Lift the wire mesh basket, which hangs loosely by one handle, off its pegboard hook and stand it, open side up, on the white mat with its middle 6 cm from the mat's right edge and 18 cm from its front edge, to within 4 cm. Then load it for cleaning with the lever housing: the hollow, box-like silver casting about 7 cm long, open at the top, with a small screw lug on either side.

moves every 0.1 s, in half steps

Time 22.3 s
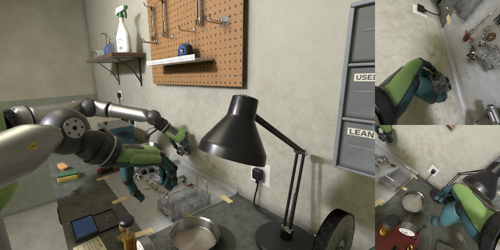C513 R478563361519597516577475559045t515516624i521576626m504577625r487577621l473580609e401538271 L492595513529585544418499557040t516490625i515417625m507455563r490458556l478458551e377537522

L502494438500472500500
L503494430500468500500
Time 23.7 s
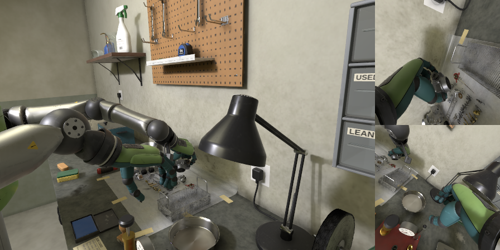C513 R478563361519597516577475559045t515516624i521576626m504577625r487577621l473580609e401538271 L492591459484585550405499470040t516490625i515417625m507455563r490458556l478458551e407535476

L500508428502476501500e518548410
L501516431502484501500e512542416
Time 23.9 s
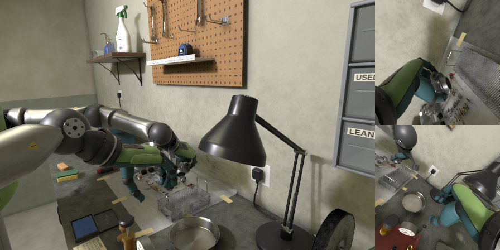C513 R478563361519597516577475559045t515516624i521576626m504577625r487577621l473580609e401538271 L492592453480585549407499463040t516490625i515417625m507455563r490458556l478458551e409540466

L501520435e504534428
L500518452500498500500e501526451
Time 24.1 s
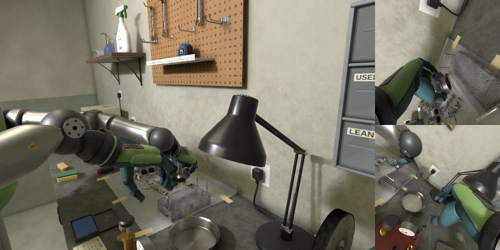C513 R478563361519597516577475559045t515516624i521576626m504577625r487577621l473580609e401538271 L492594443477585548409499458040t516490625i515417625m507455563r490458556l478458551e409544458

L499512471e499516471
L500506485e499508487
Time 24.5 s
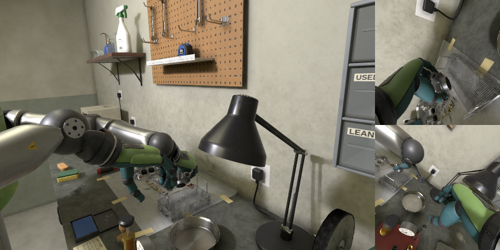C513 R478563361519597516577475559045t515516624i521576626m504577625r487577621l473580609e401538271 L492596439477585548409499458040t516490625i515417625m507455563r490458556l478458551e409547454

hold
L500508500500502500500
L498518499500504500500
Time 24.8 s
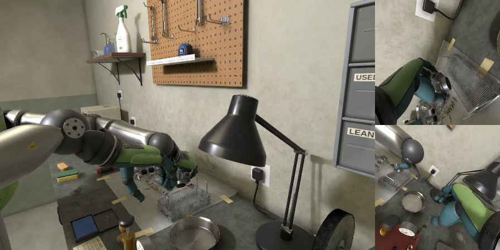C513 R478563361519597517577475559045t515516624i521576626m504577625r487577621l473580609e401538271 L492597439477585548409499459040t516490625i515417625m507455563r490458556l478458551e409547454

L496534498500506500500
L495546496500506500500
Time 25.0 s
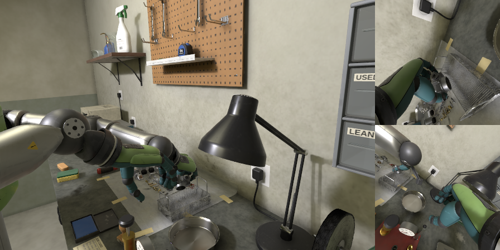C513 R478563361519597517577475559045t515516624i521576626m504577625r487577621l473580609e401538271 L492600439478585548408499461040t516490625i515417625m507455563r490458556l478458551e409549455

L497552497
L498550499500502500500
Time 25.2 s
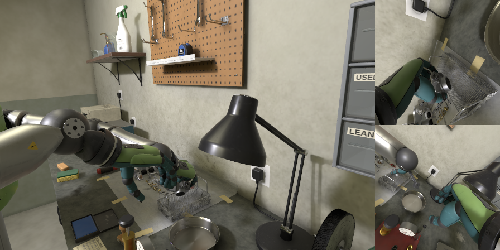C513 R478563361519597517577475559045t515516624i521576626m504577625r487577621l473580609e401538271 L491606438479585549408499462040t516490625i515417625m507455563r490458556l478458551e409552455

L500544500
L500538500e495530491
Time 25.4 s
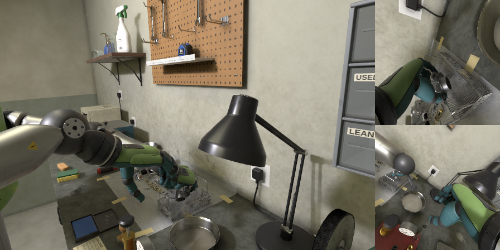C513 R478563361519597517577475559045t515516624i521576626m504577625r487577621l473580609e401538271 L491610438479585549407499462040t516490625i515417625m507455563r490458556l478458551e408555454

L500530500
L498522499
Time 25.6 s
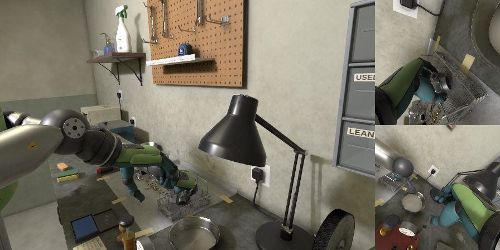C513 R478563361519597517577475559045t515516624i521576626m504577625r487577621l473580609e401538271 L491615438479585549407499462040t516490625i515417625m507455563r490458556l478458551e408558453

L500512500
L500506500
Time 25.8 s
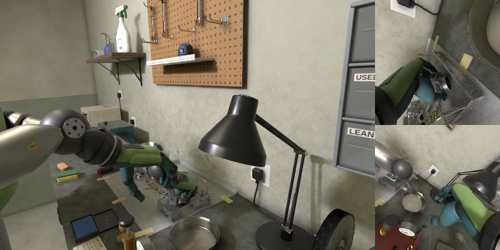C513 R478563361519597516577475559045t515516624i521576626m504577625r487577621l473580609e401538271 L491616438479585549407499462039t515490624i515417625m507455563r490458556l478458551e407559453

L500504500
hold
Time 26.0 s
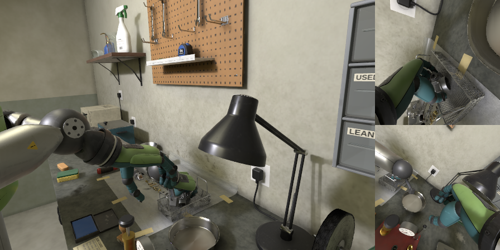C513 R478563361519597517577475559045t515516624i521576626m504577625r487577621l473580609e401538271 L491616438479585549407499462039t514490624i515417625m507455563r490458556l478458551e407559453

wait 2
Lt501491500i501509500
Lt501500500i500500501
Lt500501500i500499500
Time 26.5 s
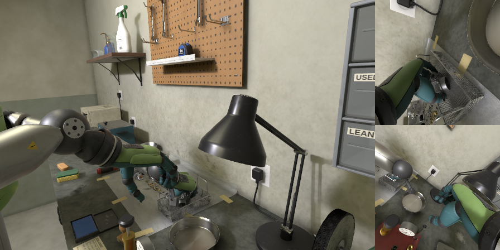C513 R478563361519597517577475559045t515516624i521576626m504577625r487577621l473580609e401538271 L491616438479585549407499462041t514491624i515416626m507455563r490458556l478458551e407559452

Lt500502500i500499500
Lt500502500i500498499
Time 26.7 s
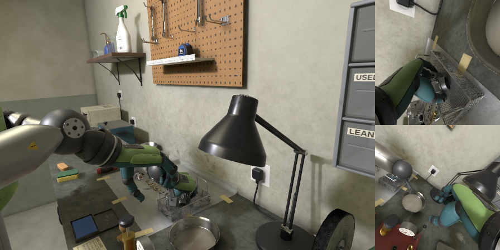C513 R478563361519597517577475559045t515516624i521576626m504577625r487577621l473580609e401538271 L491616438479585549407499462042t514492624i515415625m507455563r490458556l478458551e407559452

L500498500t500502500i500498500
L500492500t501508500i500491500m500501504r500500503l500501503
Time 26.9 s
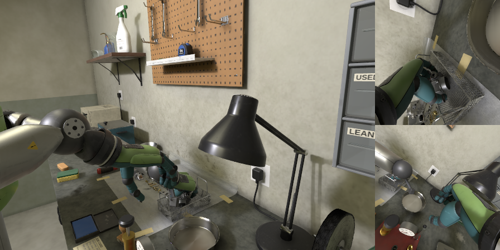C513 R478563361519597517577475559045t515516624i521576626m504577625r487577621l473580609e401538271 L491616438479585549407499462044t514493624i515413625m507455563r490458556l478458551e407559453

L500482500m500501507r500501504
L500464500m500502507r500503505l501502506
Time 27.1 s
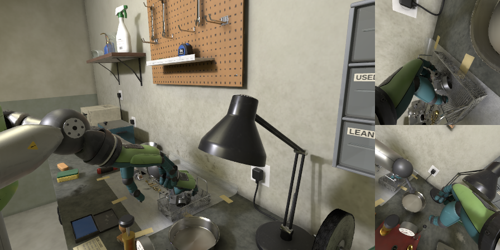C513 R478563361519597517577475559045t515516624i521576626m504577625r487577621l473580609e401538271 L491614438479585549407499462053t515499625i515407625m507456568r490459559l478459553e408558453

L500446500i500498500m500500506r500501505l500501504
L501432498t500501500m500500504r500500504l500500503
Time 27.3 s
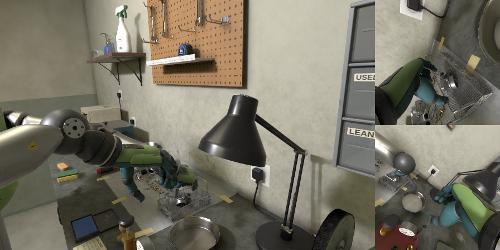C513 R478563361519597517577475559045t515516624i521576626m504577625r487577621l473580609e401538271 L491607438480585549407499463054t515500624i515406625m507457572r490460562l478460557e408556455

L500426500r500499503l500500502
L490426504m500500502r500500502
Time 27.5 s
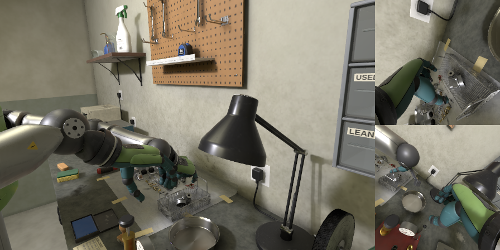C513 R478563361519597517577475559045t515516624i521576626m504577625r487577621l473580609e401538271 L491599438480585549407499462055t515500624i515405625m507457573r490459564l478460558e409552456

L477428508r500500502
L459426511l501500501e498460558
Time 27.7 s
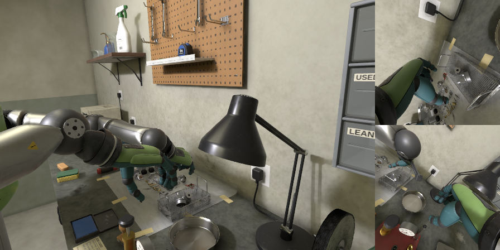C513 R478563361519597517577475559045t515516624i521576626m504577625r487577621l473580609e401538271 L489593439480585549407499463055t515500624i515406625m507457574r490460565l478460558e409548461

L446426514r500500501e494456567
L440428518e489446567
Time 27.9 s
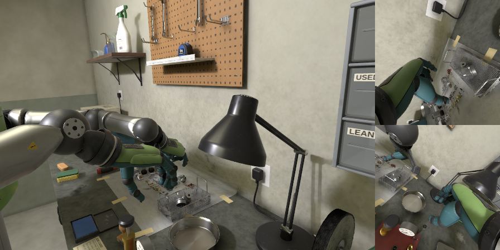C513 R478563361519597517577475559045t515516624i521576626m504577625r487577621l473580609e401538271 L481583441480585549407499463055t515500624i515406625m507457574r490460566l479460559e408543468

L441436516l500501501e487438557
L454454511e488446538
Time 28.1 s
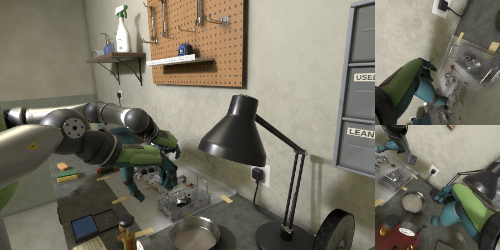C513 R478563361519597517577475559045t515516624i521576626m504577625r487577621l473580609e401538271 L475576443480585549407500463055t515500624i515406625m507457574r490460566l479461559e407537475

L473472508e493466523
L488486503
